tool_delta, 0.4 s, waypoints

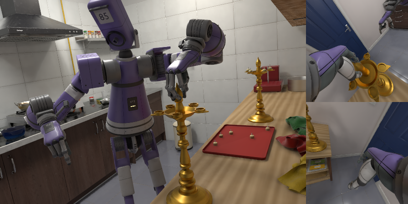R -342 312 780, 24 97 8, 32 0 -95, 52, tips 15 1 125, 15 93 126, 6 43 74, -10 40 66. L 69 133 733, 0 100 -1, 77 0 64, 18, tips 15 -30 124, 24 -67 126, 5 -59 125, -10 -43 56. Base. Camera 505, -2 19 98, 99 12 0

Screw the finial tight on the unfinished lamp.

R500499500500500500501t500500500i500500500m500501500r500500500 L507501498500501559485t502470488i496524491m500514493r500500499 B500500500
